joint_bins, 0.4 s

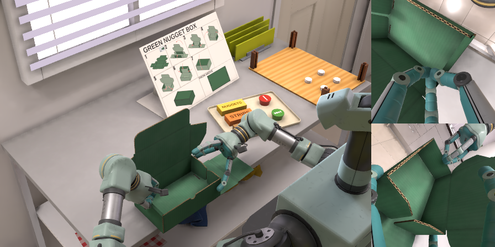R joints 33 26 -24 86 126 -87 19, 524 -64 94, 7 95 -30, 87 8 48, 142, tips 0 -88 143, 71 41 146, -83 48 138. L joints 54 37 -48 97 110 -102 44, 534 134 88, 11 -48 -87, -80 47 -36, 0, tips 0 1 144, 5 -7 146, -5 -7 146. Torso joints 410. Base. Camera -269 710 1164, 58 -52 -63, -66 -75 0

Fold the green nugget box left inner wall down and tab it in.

128 128 128 129 128 128 128 255 128 128 128 128 128 128 128 128 128 134 131 126 133 134 125 136 87 128 128 128 128 128 128 128 128 128 128 128 128 128
